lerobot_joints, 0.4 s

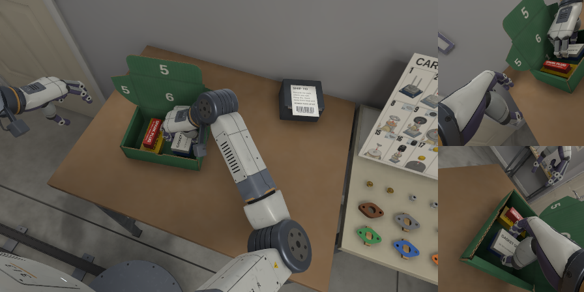R joints 51 28 -49 93 80 -79 -53, 535 -54 841, 14 2 -99, -15 99 0, 47, tips 15 14 125, 23 75 126, 7 76 125, -10 42 56, -22 41 51. L joints 55 73 -61 140 39 -61 57, 470 211 934, 24 -7 -97, -93 27 -25, 63, tips 15 -8 124, 24 -86 126, 6 -86 126, -10 -41 66, -21 -39 59. Torso joints 633. Camera 189 -283 1513, 47 16 -87, 34 -94 1
{"right_j1.pos": 50.7, "right_j2.pos": 28.2, "right_j3.pos": -49.5, "right_j4.pos": 93.0, "right_j5.pos": 79.7, "right_j6.pos": -78.6, "right_j7.pos": -53.2, "right_grip.pos": 49, "right_thumb_x.pos": 15.1, "right_thumb_y.pos": 13.6, "right_thumb_z.pos": 124.6, "right_index_x.pos": 23.5, "right_index_y.pos": 75.4, "right_index_z.pos": 125.5, "right_middle_x.pos": 6.6, "right_middle_y.pos": 75.7, "right_middle_z.pos": 125.2, "right_ring_x.pos": -9.9, "right_ring_y.pos": 42.4, "right_ring_z.pos": 56.2, "right_little_x.pos": -21.7, "right_little_y.pos": 41.0, "right_little_z.pos": 51.2, "left_j1.pos": 55.3, "left_j2.pos": 73.1, "left_j3.pos": -61.0, "left_j4.pos": 139.6, "left_j5.pos": 39.3, "left_j6.pos": -61.0, "left_j7.pos": 56.9, "left_grip.pos": 66, "left_thumb_x.pos": 15.0, "left_thumb_y.pos": -8.0, "left_thumb_z.pos": 124.0, "left_index_x.pos": 23.7, "left_index_y.pos": -86.1, "left_index_z.pos": 125.9, "left_middle_x.pos": 6.4, "left_middle_y.pos": -85.7, "left_middle_z.pos": 125.6, "left_ring_x.pos": -9.7, "left_ring_y.pos": -40.6, "left_ring_z.pos": 65.6, "left_little_x.pos": -21.2, "left_little_y.pos": -38.8, "left_little_z.pos": 59.4, "t1.pos": 633.1}

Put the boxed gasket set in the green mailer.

{"right_j1.pos": 50.7, "right_j2.pos": 28.2, "right_j3.pos": -49.7, "right_j4.pos": 92.9, "right_j5.pos": 79.3, "right_j6.pos": -78.7, "right_j7.pos": -53.2, "right_grip.pos": 48, "right_thumb_x.pos": 15.1, "right_thumb_y.pos": 12.6, "right_thumb_z.pos": 124.6, "right_index_x.pos": 23.5, "right_index_y.pos": 76.4, "right_index_z.pos": 125.5, "right_middle_x.pos": 6.6, "right_middle_y.pos": 76.7, "right_middle_z.pos": 125.2, "right_ring_x.pos": -10.2, "right_ring_y.pos": 41.8, "right_ring_z.pos": 56.3, "right_little_x.pos": -21.8, "right_little_y.pos": 40.2, "right_little_z.pos": 51.1, "left_j1.pos": 55.3, "left_j2.pos": 73.0, "left_j3.pos": -61.0, "left_j4.pos": 139.5, "left_j5.pos": 39.4, "left_j6.pos": -61.0, "left_j7.pos": 56.9, "left_grip.pos": 65, "left_thumb_x.pos": 14.9, "left_thumb_y.pos": -8.1, "left_thumb_z.pos": 124.0, "left_index_x.pos": 23.7, "left_index_y.pos": -86.3, "left_index_z.pos": 125.9, "left_middle_x.pos": 6.4, "left_middle_y.pos": -85.7, "left_middle_z.pos": 125.6, "left_ring_x.pos": -9.8, "left_ring_y.pos": -40.6, "left_ring_z.pos": 65.8, "left_little_x.pos": -20.9, "left_little_y.pos": -38.8, "left_little_z.pos": 59.5, "t1.pos": 632.9}
